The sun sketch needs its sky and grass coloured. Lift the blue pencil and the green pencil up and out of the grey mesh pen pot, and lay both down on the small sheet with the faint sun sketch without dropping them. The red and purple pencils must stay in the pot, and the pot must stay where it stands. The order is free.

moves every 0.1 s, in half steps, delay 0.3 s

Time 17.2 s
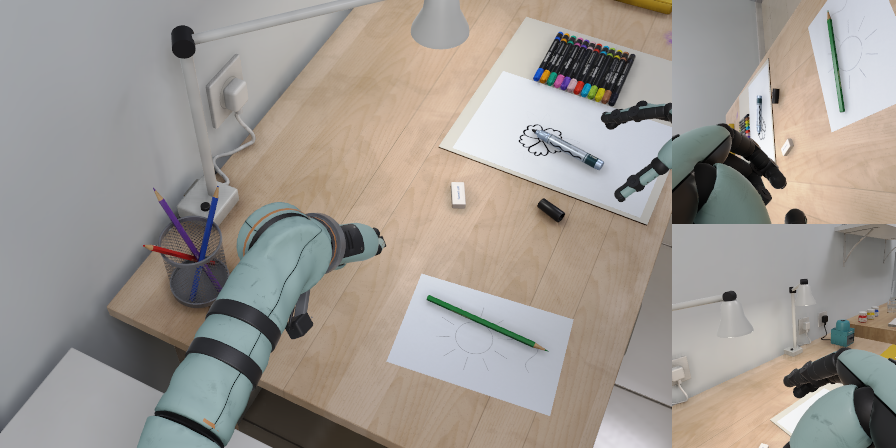C550 R576659403423563513507488599081t513490603i518589604m503590605e663675403 L497694399476581553406493468011t514478591i514444592m505464562e467663301

L428478510516522528500
L428480513516520526500
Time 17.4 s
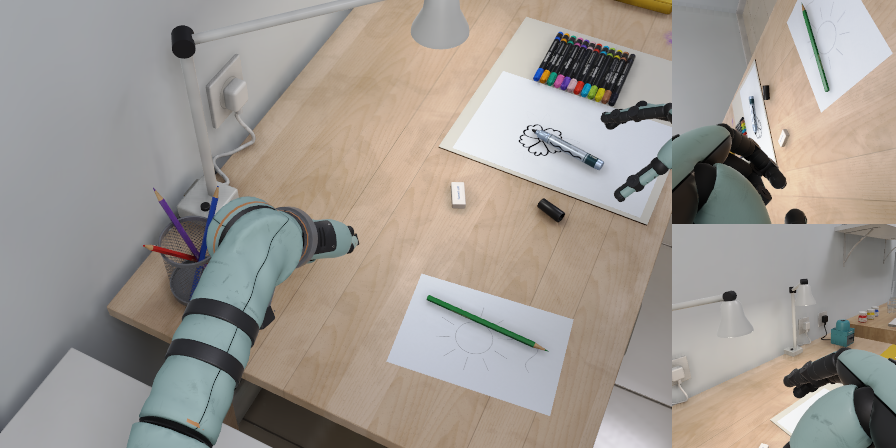C550 R576659403423563513507488599081t513490603i518589604m503590605e663675403 L489692401473575560404486475011t514478591i514444592m505464562e466664300

L427484516514518523500
L438494523510514518500
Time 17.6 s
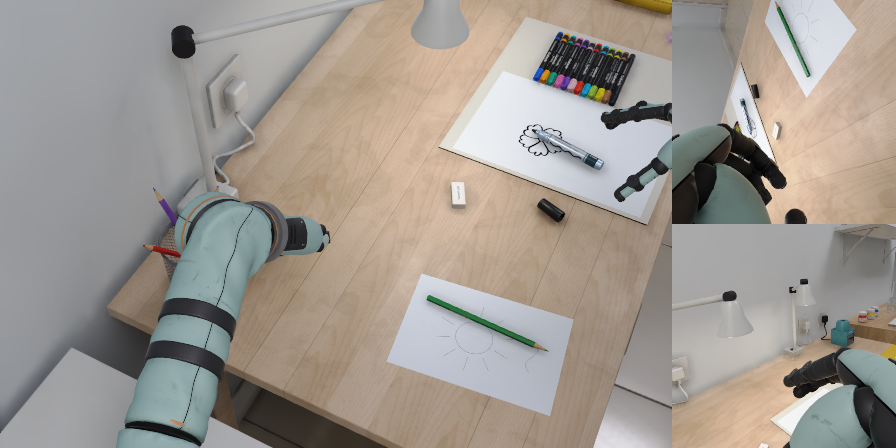C550 R576659403423563513507488599081t513490603i518589604m503590605e663675403 L480690403472569567404477483011t514478591i514444592m505464562e467664300

L456504529506508513500
L473514533505504509500
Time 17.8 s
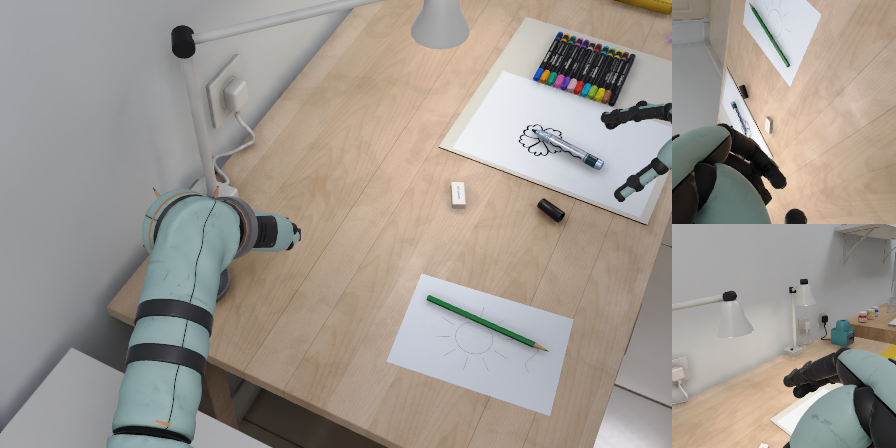C550 R576659403423563513507487599081t513490603i518589604m503590605e663675403 L472688405471563573405470489011t514478591i514444592m505464562e467666301

L486518530
L495512519
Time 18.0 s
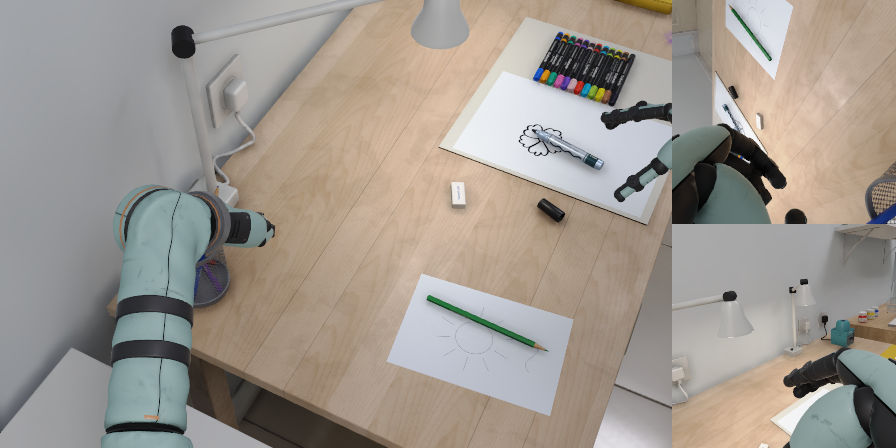C550 R576659403423563513507487599081t513490603i518589604m503590605e663675403 L466689408472560575406466492011t514478591i514444592m505464562e468668305

hold
hold
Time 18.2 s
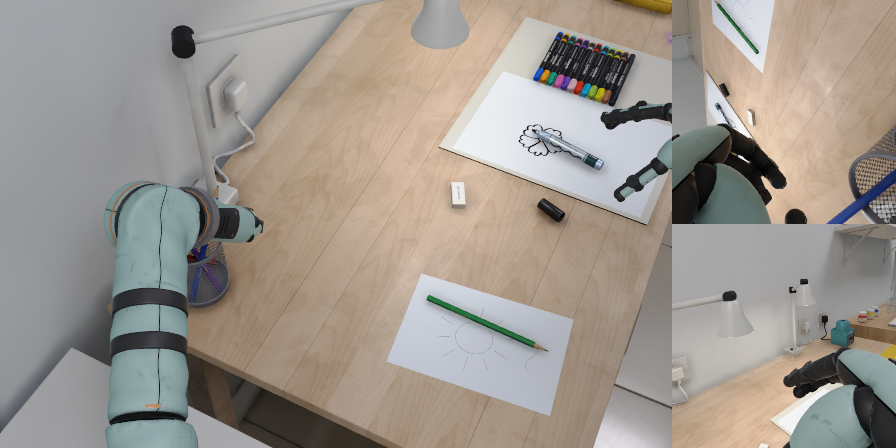C550 R576659403423563513507488599081t513490603i518589604m503590605e663675403 L464691412472558576407465492011t514478591i514444592m505464562e469671309

hold
hold
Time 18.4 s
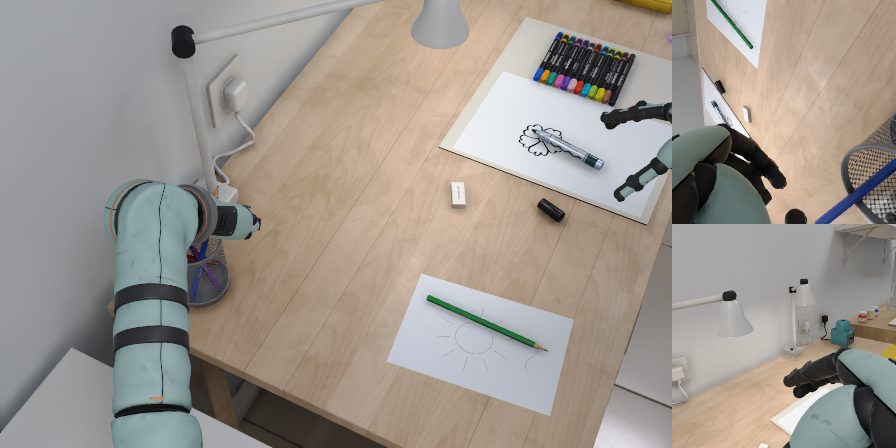C550 R576659403423563513507488599081t513490603i518589604m503590605e663675403 L464692413471558576407464492011t514478591i514444592m505464562e469671310

hold
L497508513t500499500i500501500
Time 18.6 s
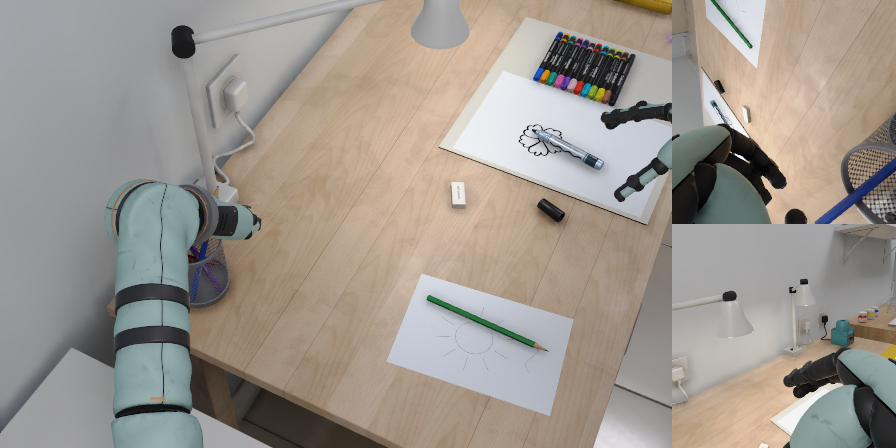C550 R576659403423563513507487599081t513490603i518589604m503590605e663675403 L464692413471558576407464492011t514478591i514444592m505464562e469671310

L492518528t500496499i501504499m500500499
L490522535t500499500i500501500m500499500
L490524535t500497499i500503499m500500499
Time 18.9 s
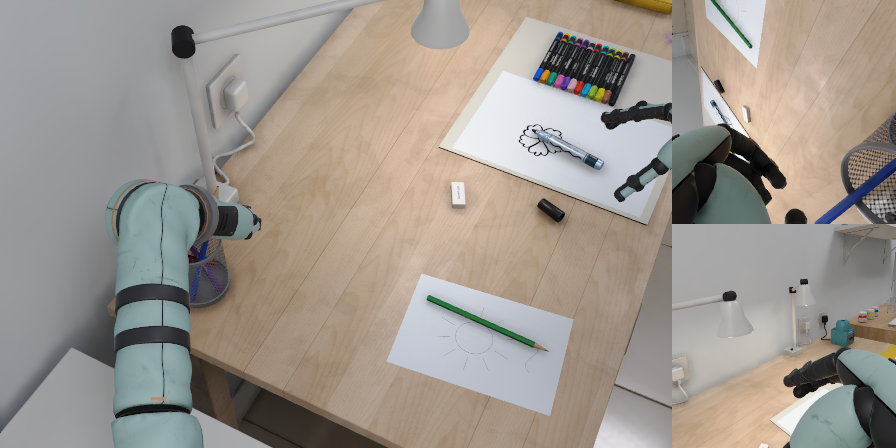C550 R576659403423563513507487599081t513490603i518589604m503590605e663675403 L464692413471558576407464492011t514478591i514444592m505464562e469672311

L492518528t500501500i500501500m500500501
L495512519t500499499i500503499m500500499
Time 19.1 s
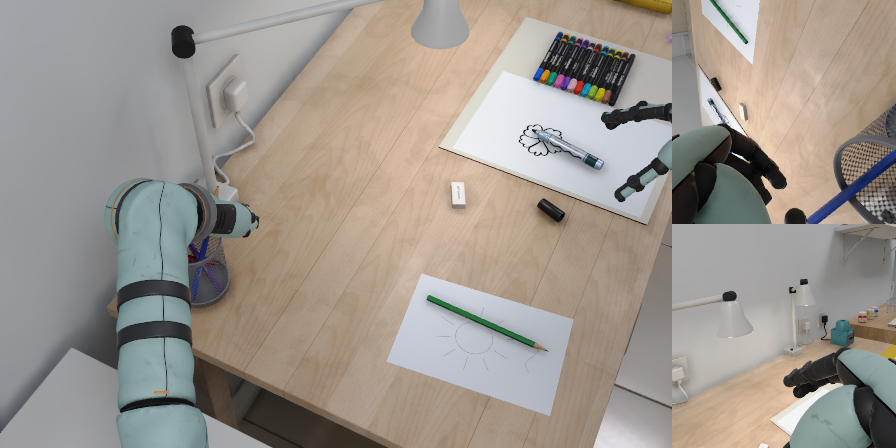C550 R576659403423563513507487599081t513490603i518589604m503590605e663675403 L462695417471558576407465492008t515476590i515446591m505464562e471674316

L499504508t500501500i500499500m500500501
L501498502t500500501
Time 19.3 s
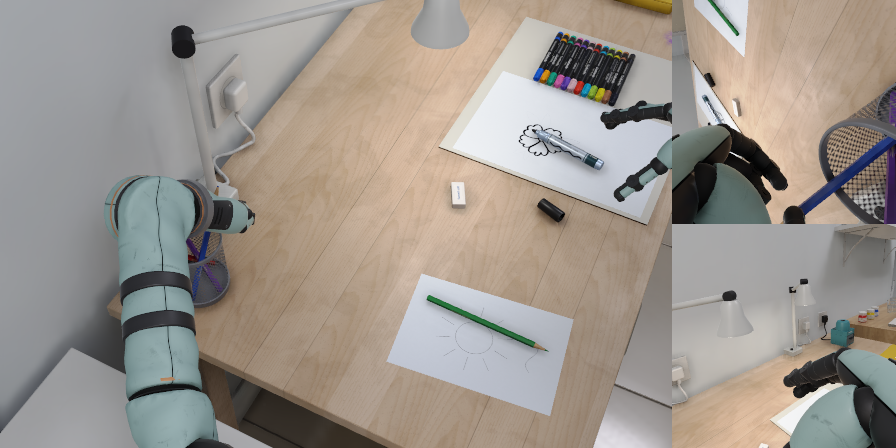C550 R576659403423563513507488599081t513490603i518589604m503590605e663675403 L461698421471558576407465492007t515475590i515446591m505463562e473675320

hold
Lt500498501i500503501
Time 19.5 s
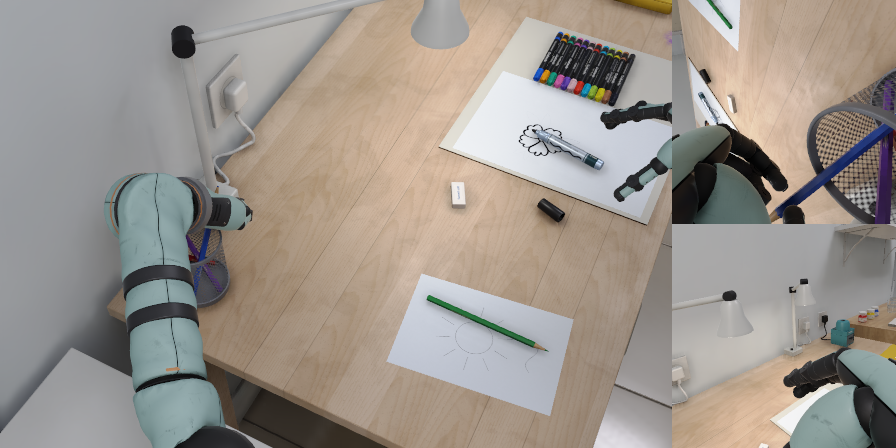C550 R576659403423563513507488599081t513490603i518589604m503590605e663675403 L460700423471558576407465492007t514475590i515447591m505464561e473675321

Lt500495500i500505500
L503496497
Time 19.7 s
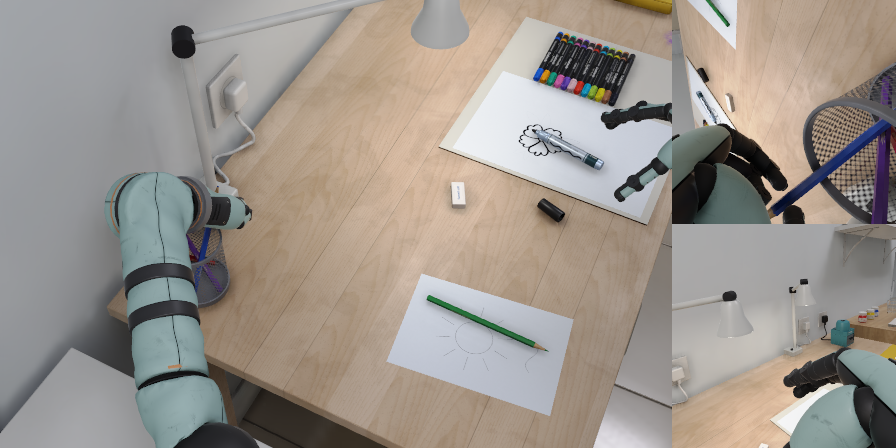C550 R576659403423563513507487599081t513490603i518589604m503590605e663675403 L460700423471558576407464492008t514475591i515446591m505464562e473675322

Li501505500
Li501505500
Lt500498500i500505500
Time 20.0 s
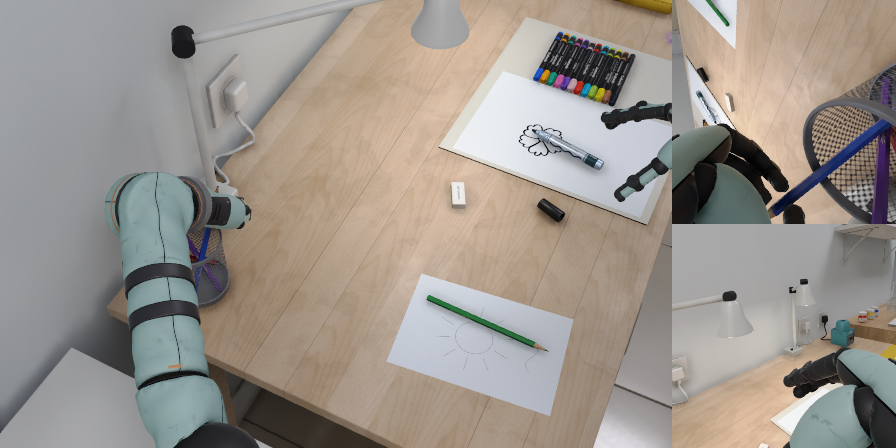C550 R576659403423563513507487599081t513490603i518589604m503590605e663675403 L460700423471558576407464492003t514472591i515449592m505464562e473676322

Lt500497500i500505500
Lt500500499i500501499
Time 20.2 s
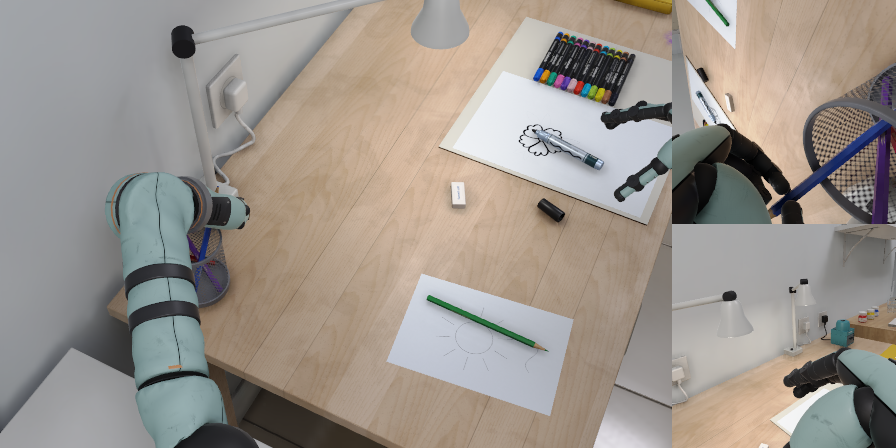C550 R576659403423563513507487599081t513490603i518589604m503590605e663675403 L460700423471558576407464492000t515471591i515451592m505464562e473676321

Lt501498498i501503498m500500498
Lt501497497i501503497m500500497
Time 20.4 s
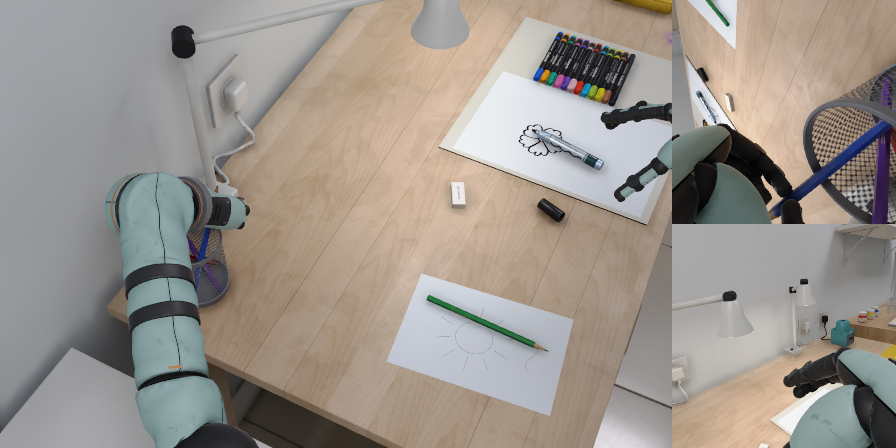C550 R576659403423563513507487599081t513490603i518589604m503590605e663675403 L460700423471558576407464492000t514470591i515454592m505464562e473676321

Lt501495498i501505498
Li501505497m500500497
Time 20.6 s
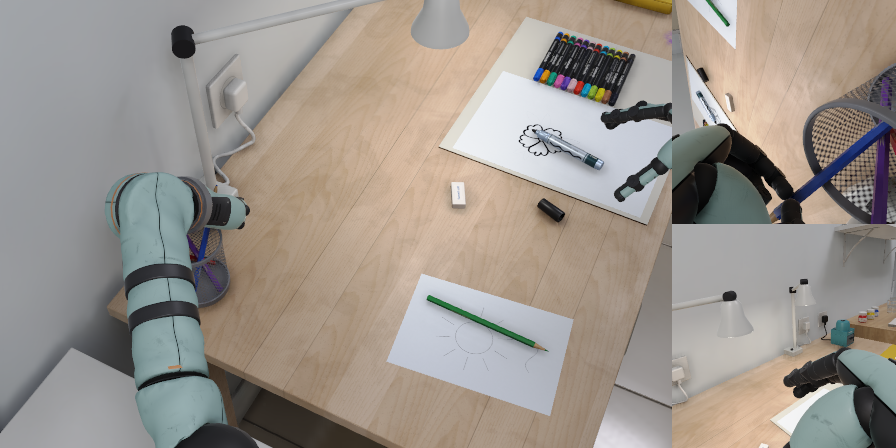C550 R576659403423563513507487599081t513490603i518589604m503590605e663675403 L460700423471558576407464492000t514470591i516455592m505464562e473676321

Li500504498m500500497
Lt500497499i500503499
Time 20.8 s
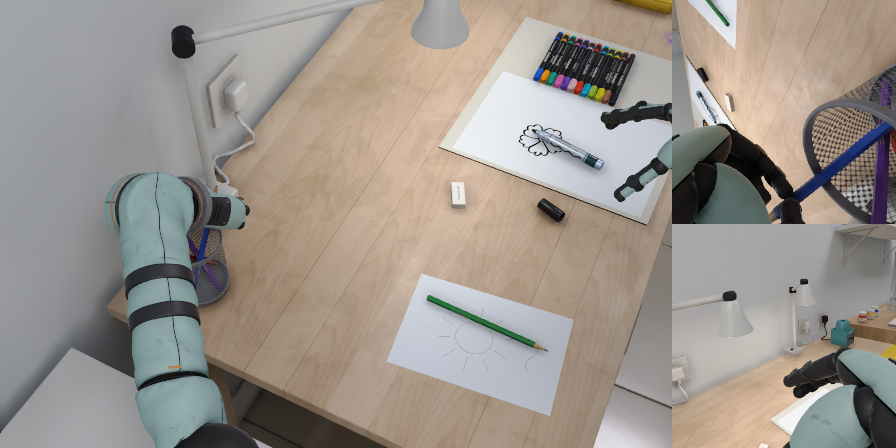C550 R576659403423563513507488599081t513490603i518589604m503590605e663675403 L460700423471558576407464492000t515470590i516455591m505464560e473676321

Lm500500498
hold
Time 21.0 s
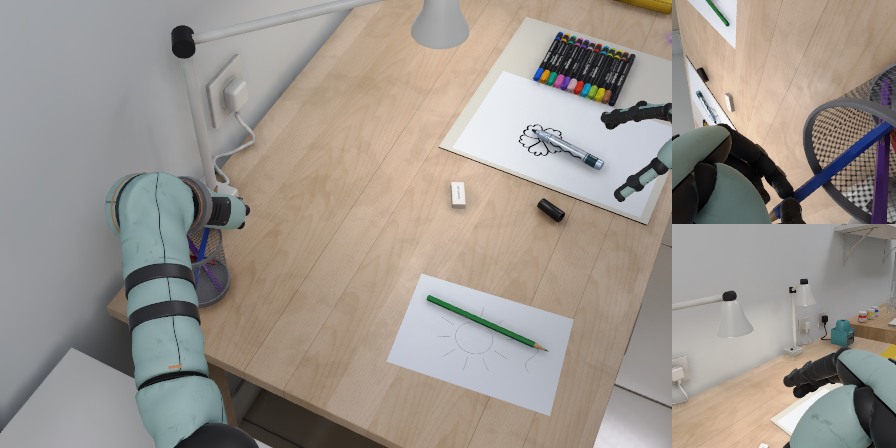C550 R576659403423563513507487599081t513490603i518589604m503590605e663675403 L460700423471558576407464492000t515470590i516455592m505463559e473676321

hold
hold
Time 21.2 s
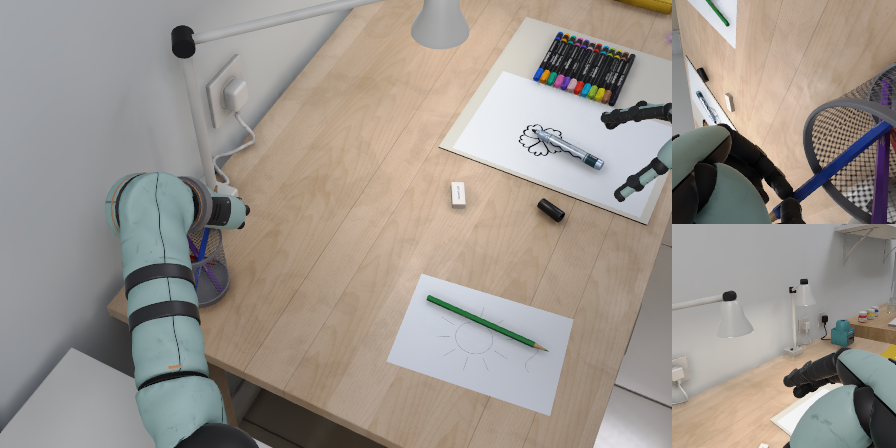C550 R576659403423563513507487599081t513490603i518589604m503590605e663675403 L460700423471558576407464492000t515470590i516455592m505463557e473676321

L505496496
hold
hold
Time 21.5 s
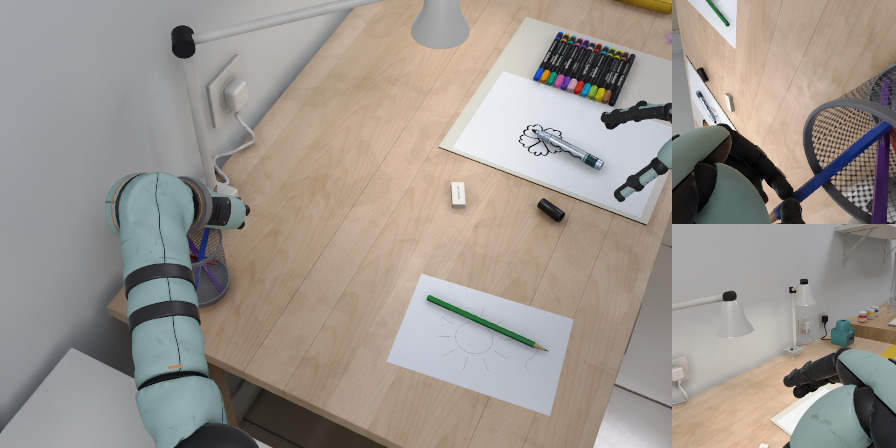C550 R576659403423563513507487599081t513490603i518589604m503590605e663675403 L460700423471558576407464492000t515470590i516455592m505463556e473676321

hold
L505482506
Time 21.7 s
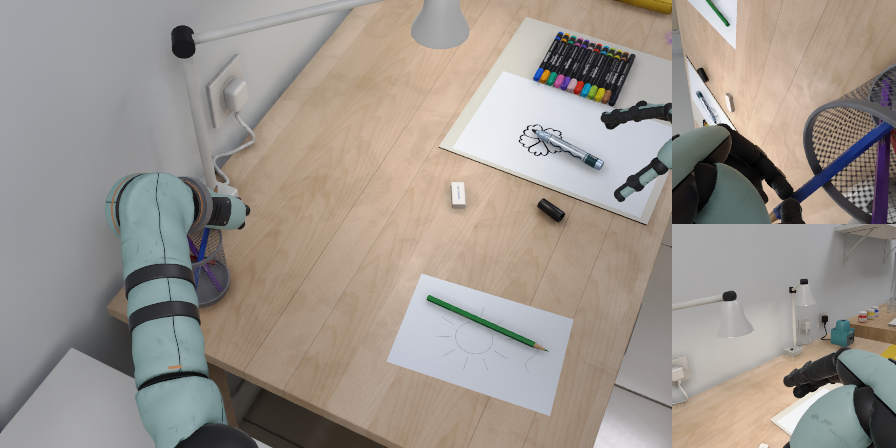C550 R576659403423563513507487599081t513490603i518589604m503590605e663675403 L460700423471558576407464492000t515470590i516455592m505463556e473676321

L510468512
L515456518
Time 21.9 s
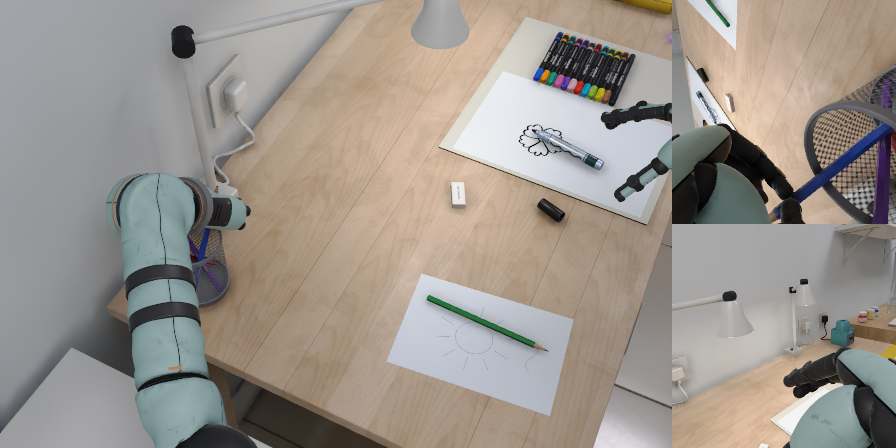C550 R576659403423563513507487599081t513490603i518589604m503590605e663675403 L460700423471558576407464492000t515470590i516455592m505463556e473676321

L518444524
L521436529
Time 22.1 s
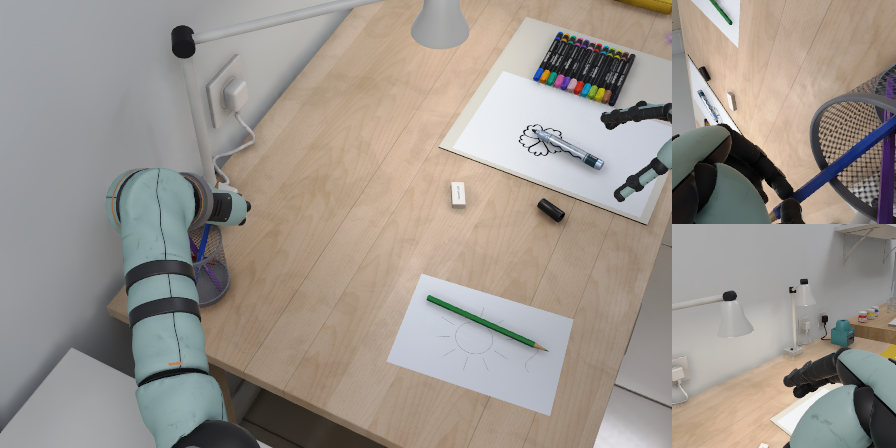C550 R576659403423563513507487599081t513490603i518589604m503590605e663675403 L461697424471558576407464492000t515470590i516455592m505463556e474674323

L520432530
L520432530
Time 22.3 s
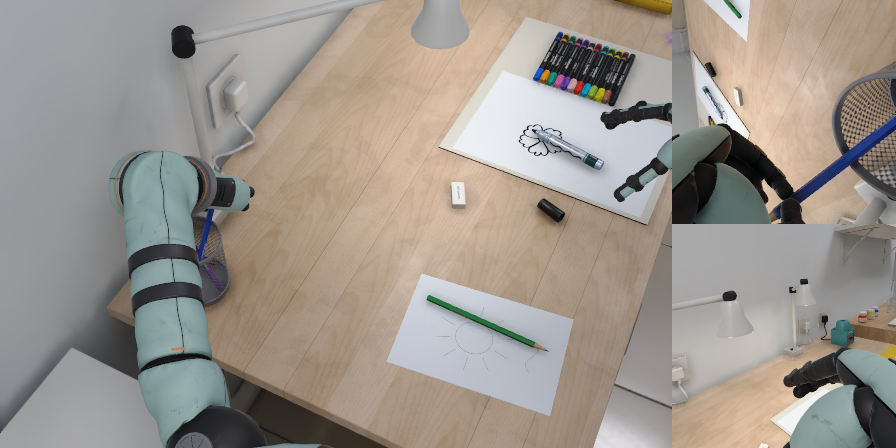C550 R576659403423563513507487599081t513490603i518589604m503590605e663675403 L463691427471558576407464492000t515470590i516455592m505463556e475671326

L521436529
L518448522
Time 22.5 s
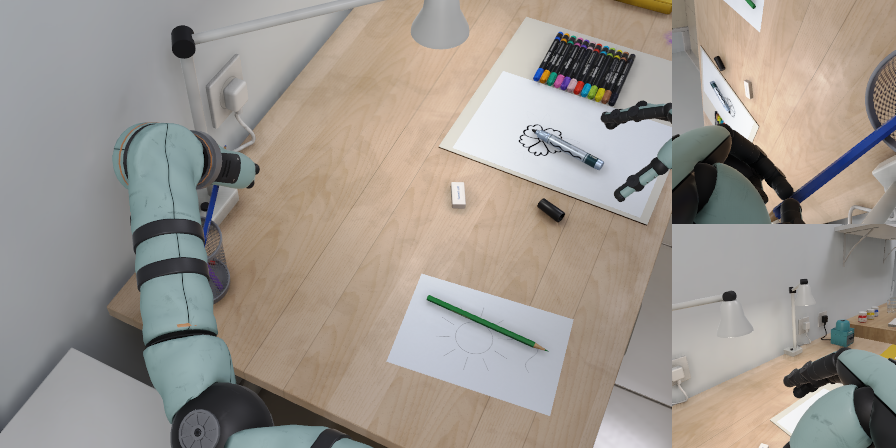C550 R576659403423563513507487599081t513490603i518589604m503590605e663675403 L465684431471558576407464492000t515470590i516455592m505463556e476668331

L514462514
L508478506
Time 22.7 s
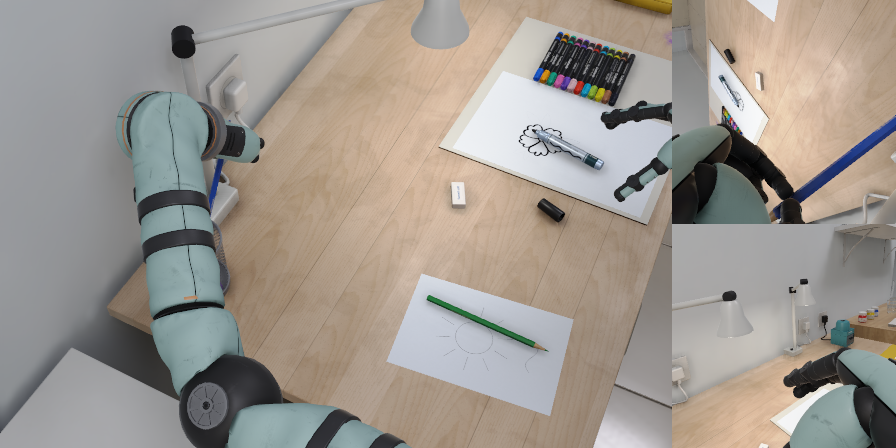C550 R576659403423563513507487599081t513490603i518589604m503590605e663675403 L467678435471558576407464492000t515470590i516455592m505463556e478664335

L503490500
hold
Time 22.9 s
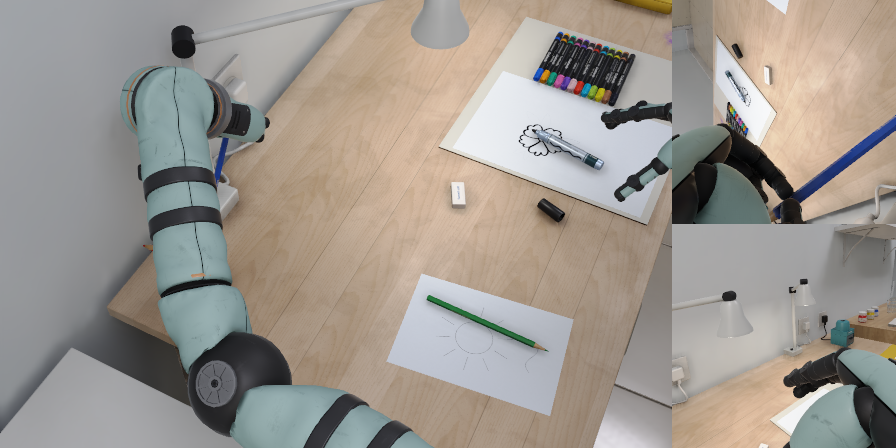C550 R576659403423563513507487599081t513490603i518589604m503590605e663675403 L468674437471558576407464492000t515470590i516455592m505463556e480661338

hold
L520498486
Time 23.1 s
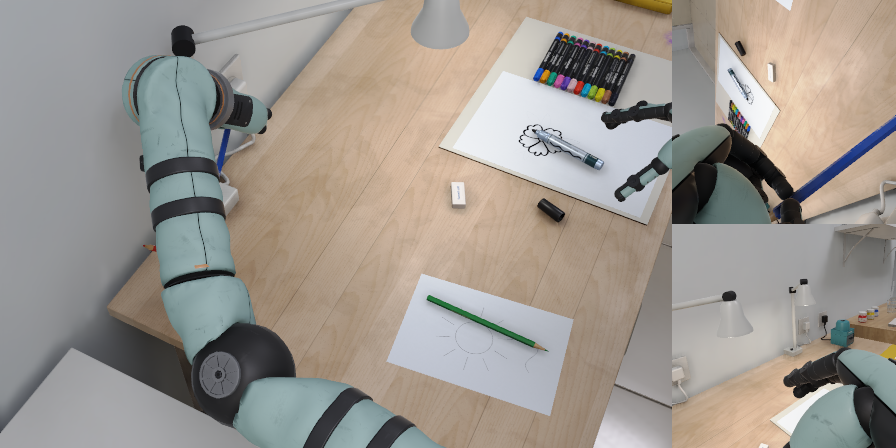C550 R576659403423563513507487599081t513490603i518589604m503590605e663675403 L468673437471558576407464492000t515470590i516455592m505463556e480661338

L538500474499496496500
L553502461495490488500i501503498e477510459
L565502454492486481500i501504497
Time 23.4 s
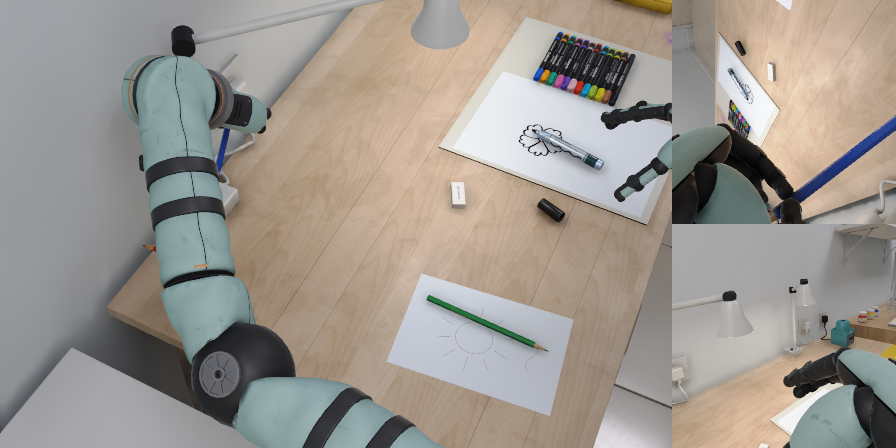C550 R576659403423563513507488599081t513490603i518589604m503590605e663675403 L469673437471558576407464492000t515470590i516455592m505463556e479662337

L565504454490482475500t500496498m500499499
L561508457488480473500t500495498i501505497m500499498
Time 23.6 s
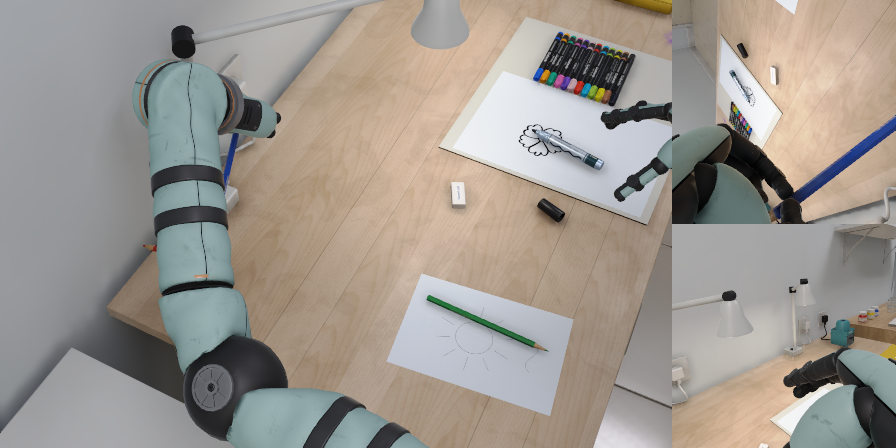C550 R576659403423563513507488599081t513490603i518589604m503590605e663675403 L474673433470559575406466489000t515470590i516455592m505463556e476663332

L558514460488480473500
L556518461489480471500t500494497i501506496m500500498
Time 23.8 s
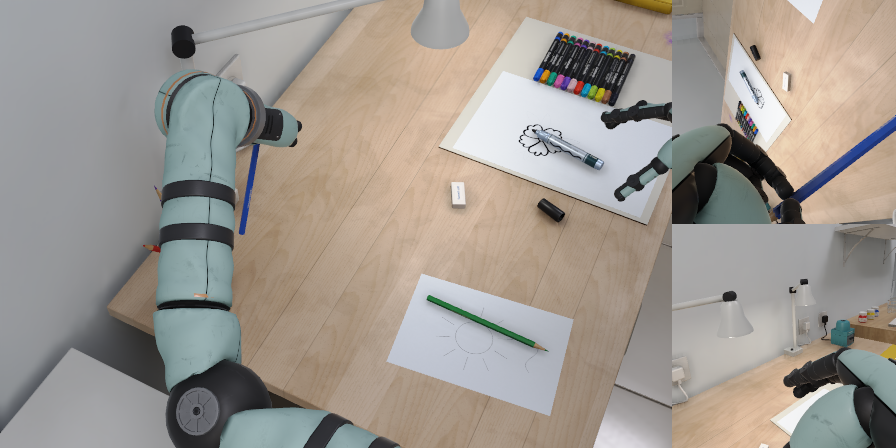C550 R576659403423563513507487599081t513490603i518589604m503590605e663675403 L481674428470564571405473484000t515470590i516455592m505463556e473663326

L555524463489478471500
L552528462488478473500
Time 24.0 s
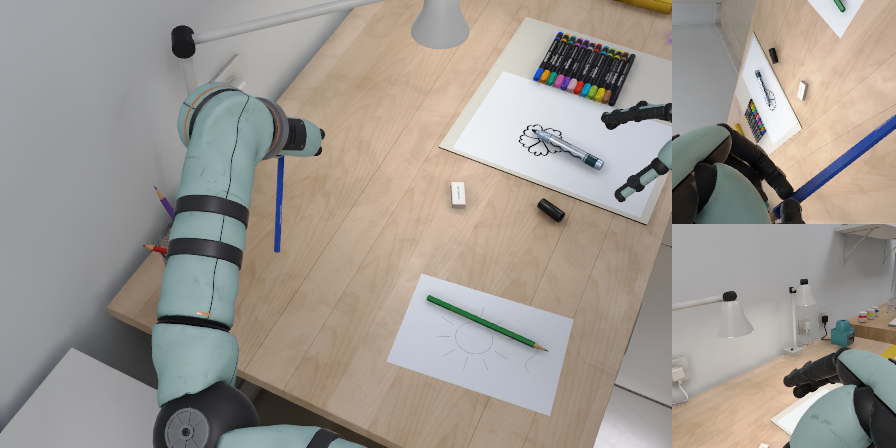C550 R576659403423563513507487599081t513490603i518589604m503590605e663675403 L487676423471570565404482477000t515470590i516455592m505463555e472663322

L552530462488480473500
L552532465489480471500
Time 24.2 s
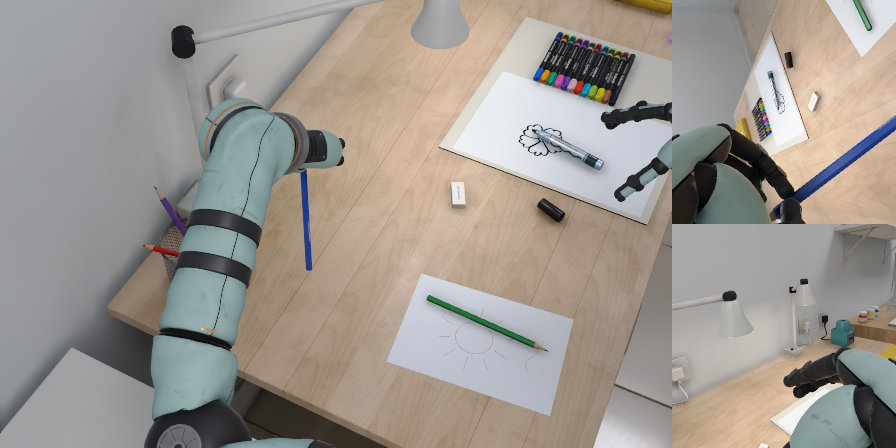C550 R576659403423563513507488599081t513490603i518589604m503590605e663675403 L493679419474575560405491470000t515470590i516455592m505463554e470664319

L550534466490480472500
L547536466488480473500
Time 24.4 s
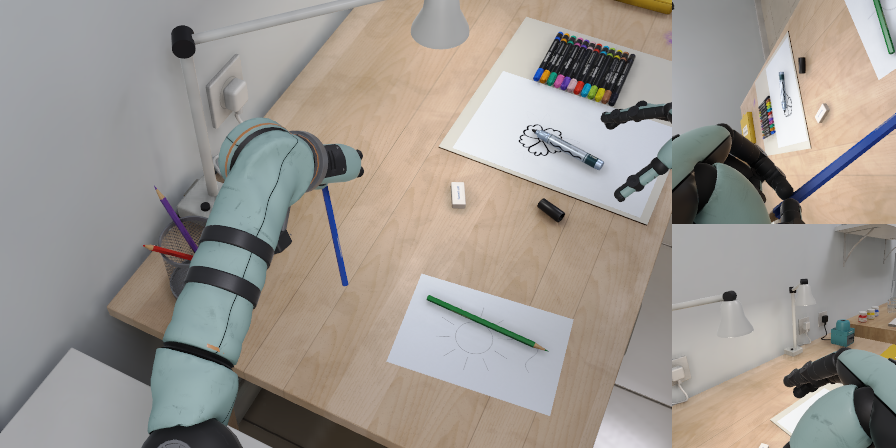C550 R576659403423563513507488599081t513490603i518589604m503590605e663675403 L499682415476580555408499462000t515470590i516455592m505463553e469664315

L546538467488480473500
L546540467488480473500
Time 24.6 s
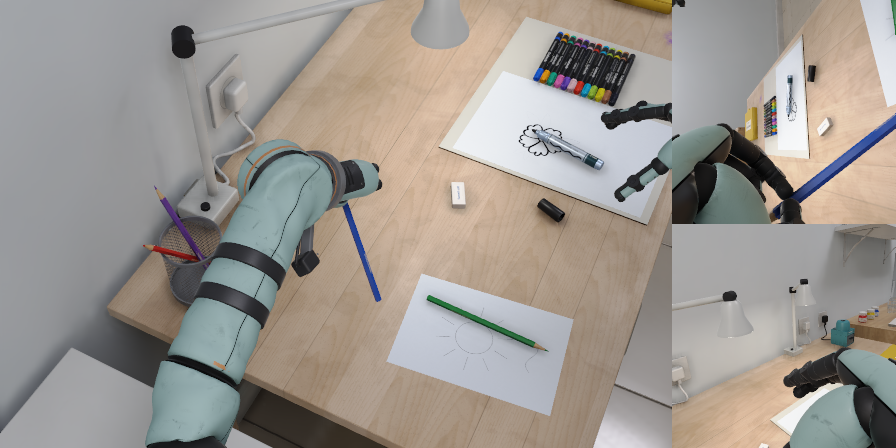C550 R576659403423563513507488599081t513490603i518589604m503590605e663675403 L505687411481585549411507454000t515470590i516455592m505463553e469665312

L546540467488478473500
L544540469490478472500
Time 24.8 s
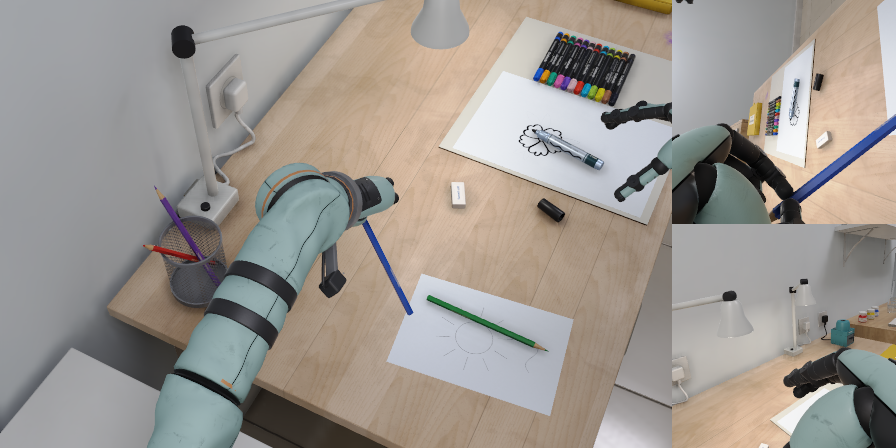C550 R576659403423563513507488599081t513490603i518589604m503590605e663675403 L510691407486589544416514447000t515470590i516455592m505463553e468666310

L544542469490480472500
L546542467488480473500
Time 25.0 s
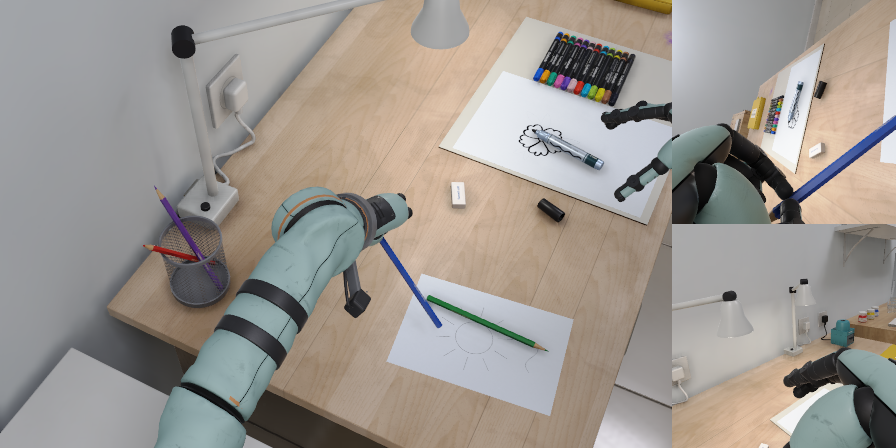C550 R576659403423563513507488599081t513490603i518589604m503590605e663675403 L515696403492592539423519439000t514470590i516455592m505463553e468668308

L547546466490480475500
L546550467491480476500
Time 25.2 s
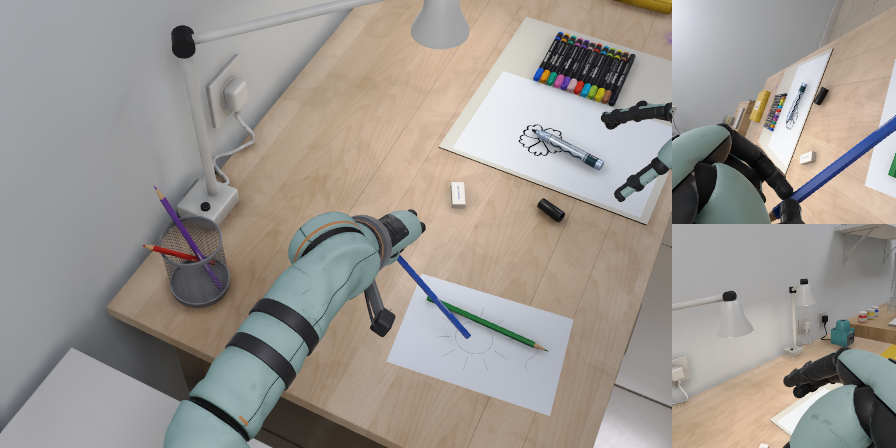C550 R576659403423563513507488599081t513490603i518589604m503590605e663675403 L520701400499594535431525432000t514470590i516455592m505463553e468670306

L538556471492486481500
L529560479494492489500
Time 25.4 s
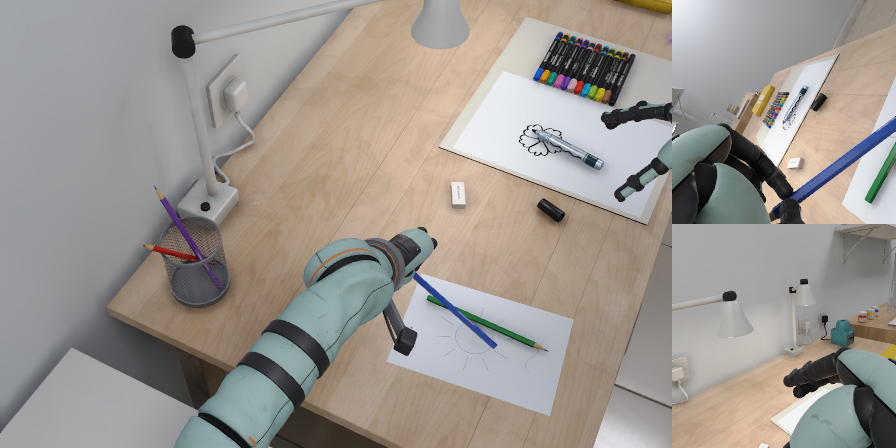C550 R576659403423563513507488599081t513490603i518589604m503590605e663675403 L525706396506595531439528426000t514470590i516455592m505463553e468674304

L518552488
L508540494
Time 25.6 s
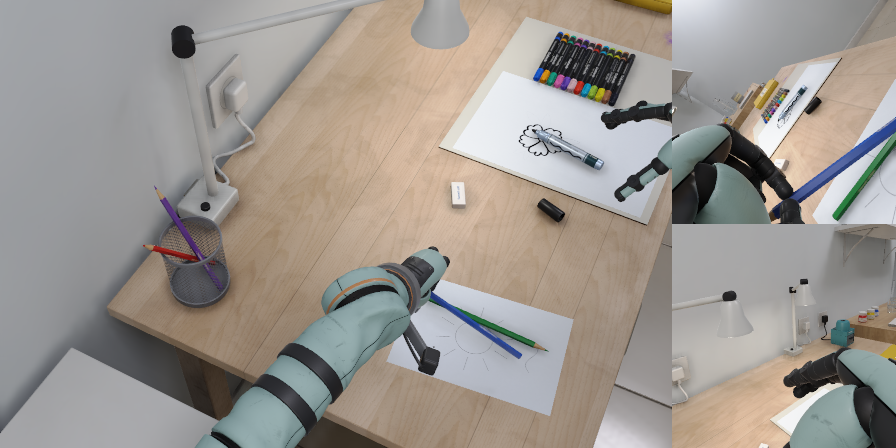C550 R576659403423563513507488599081t513490603i518589604m503590605e663675403 L530713393512595529447530421000t514470590i516455592m505463553e470680302

L503530497
L502524499
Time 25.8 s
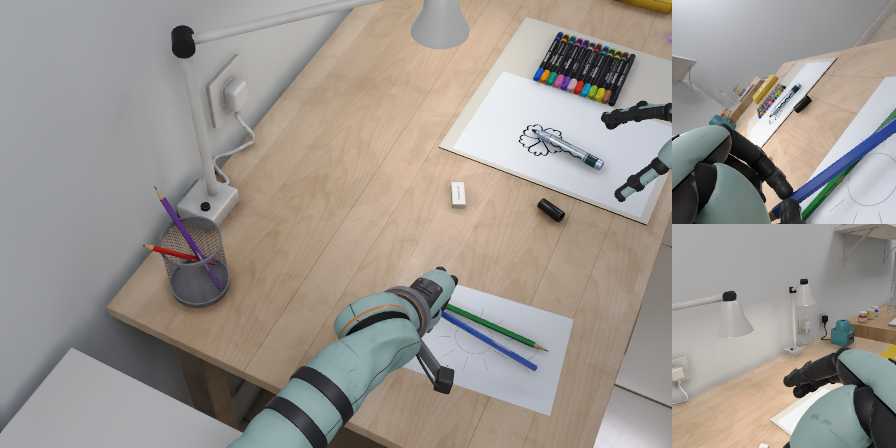C550 R576659403423563513507488599081t513490603i518589604m503590605e663675403 L533720391514595527450530419000t514470590i516455592m505463553e471685301

L500512497
hold
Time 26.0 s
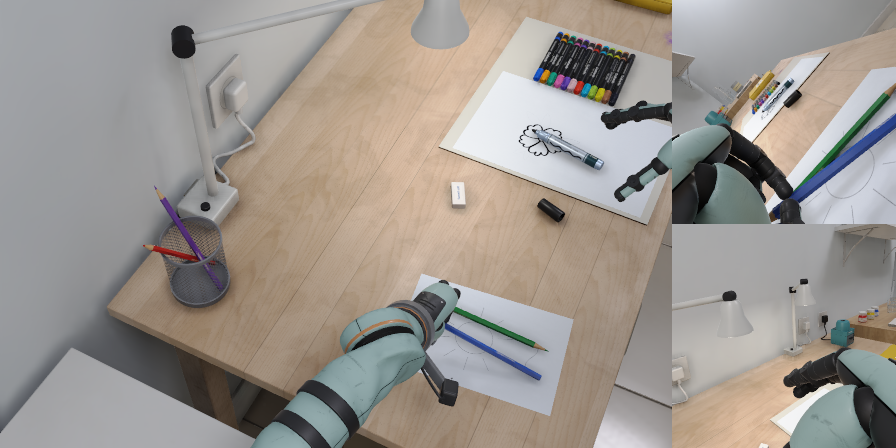C550 R576659403423563513507488599081t513490603i518589604m503590605e663675403 L533724391514595527450530419000t514470590i516455592m505463553e472688301

L502498499
hold
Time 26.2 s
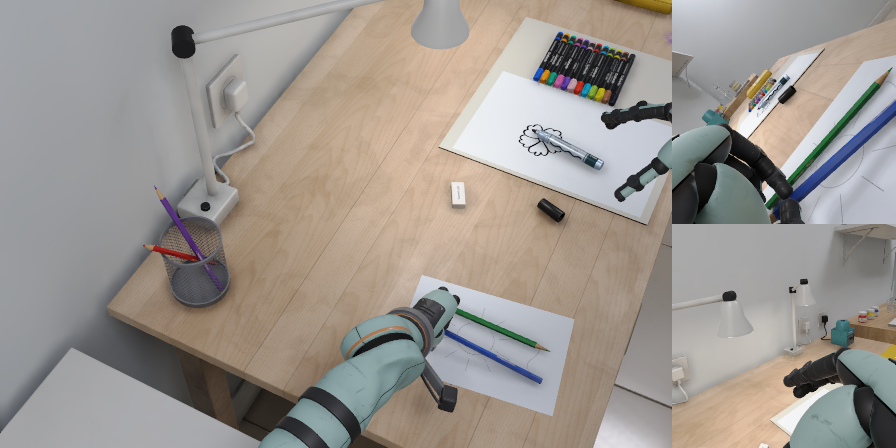C550 R576659403423563513507488599081t513490603i518589604m503590605e663675403 L533727391514595527450530419000t514470590i516455591m505463553e472689300

L502496499
hold
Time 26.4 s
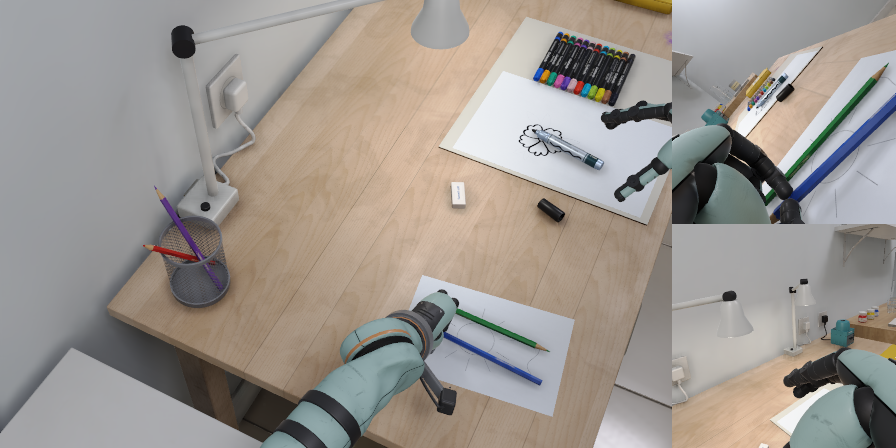C550 R576659403423563513507487599081t513490603i518589604m503590605e663675403 L533727390514595527450530419000t514470590i516455591m505463553e472689300

hold
L500496500
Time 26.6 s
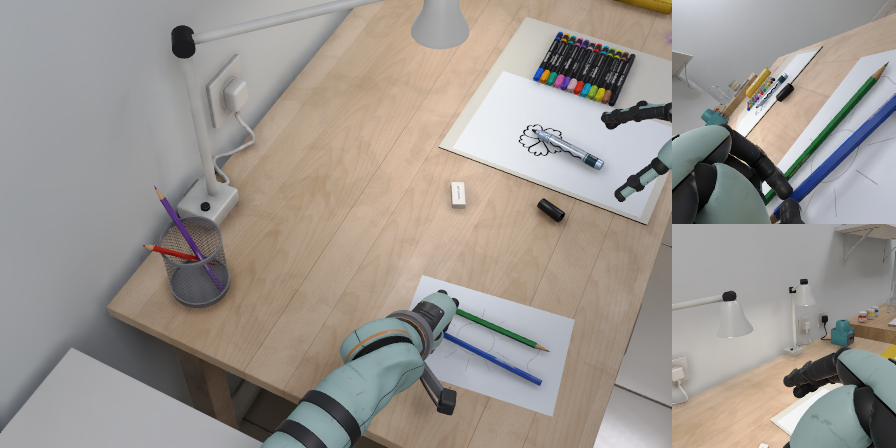C550 R576659403423563513507488599081t513490603i518589604m503590605e663675403 L533727390514595527450530419000t514470590i516456591m505463553e473689300

hold
hold
hold
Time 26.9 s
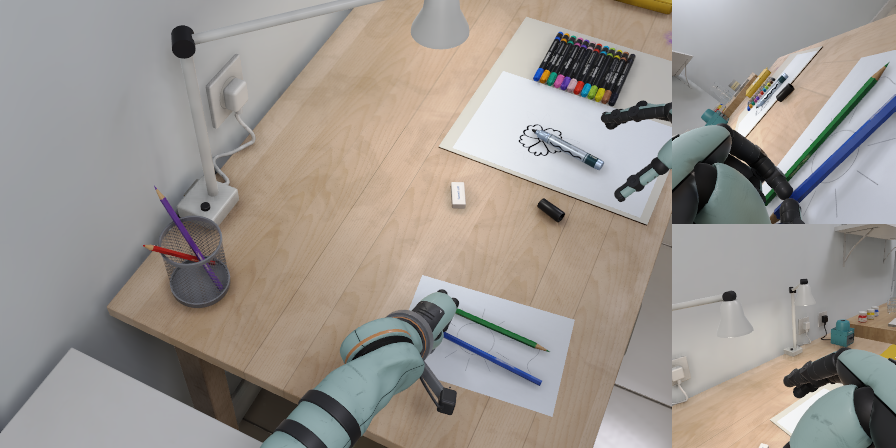C550 R576659403423563513507488599081t513490603i518589604m503590605e663675403 L533727391514595527450530419000t514470590i516456591m505463553e472689300

Lt500497499i500503499
Lt500499500i500501500
Lt500501500i500499500
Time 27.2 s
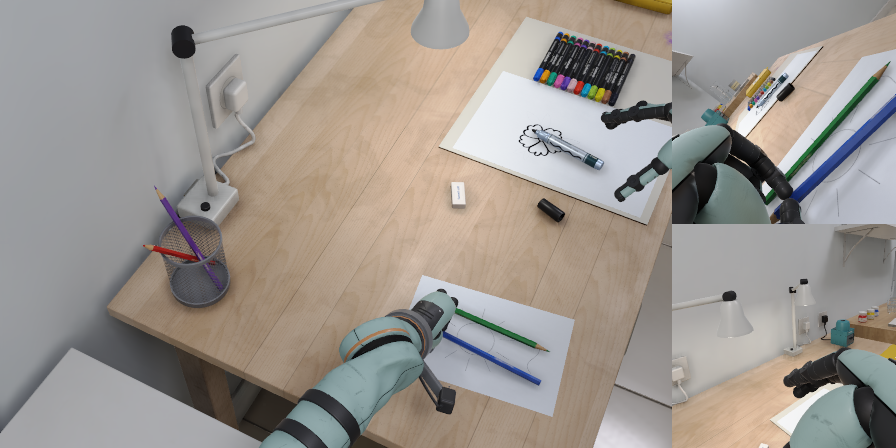C550 R576659403423563513507488599081t513490603i518589604m503590605e663675403 L533727391514595527450530419000t514470590i516456591m505463553e472689300

Lt500502500i500498500
Lt500503499i500497499
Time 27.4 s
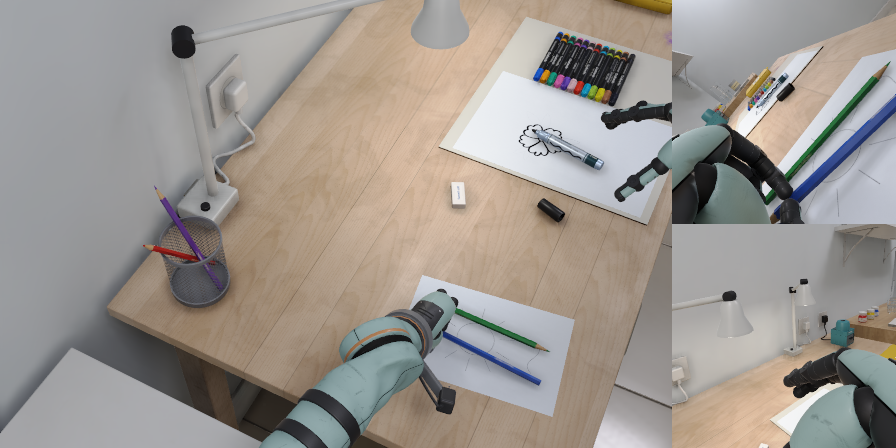C550 R576659403423563513507487599081t513490603i518589604m503590605e663675403 L533727391514595527450530419000t514470591i516455592m505463553e472689300

Lt500504500i499495500m500500501
Lt500502500i499495500m500501504
